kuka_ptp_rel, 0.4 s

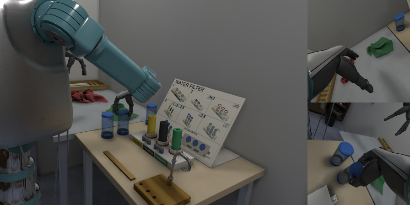R joints 53 22 -55 72 83 -74 -66, 476 -81 104, 0 0 -100, -16 99 0, 51, tips 15 12 125, 21 79 126, 4 77 126. L joints 74 61 -77 126 46 -76 68, 459 237 246, 0 0 -100, -100 0 0, 96, tips 15 12 123, 21 -106 124, 4 -106 125. Torso joints 390. Base. Camera -364 -775 480, 81 51 -28, 55 -83 7

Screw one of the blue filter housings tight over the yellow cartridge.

R: PTP_REL {A1 2.94, A2 -0.20, A3 0.28, A4 -0.01, A5 2.49, A6 -5.17, A7 -3.04}
R: GRIP(33.4)
R: SET_thumb({thumb_x 1.5, thumb_y 20.2, thumb_z -3.9})
R: SET_index({index_x -0.9, index_y -13.6, index_z -2.9})
R: SET_middle({middle_x -0.1, middle_y -6.9, middle_z -2.3})
L: PTP_REL {A1 -0.01, A2 0.05, A3 0.00, A4 0.00, A5 0.01, A6 0.05, A7 -0.02}
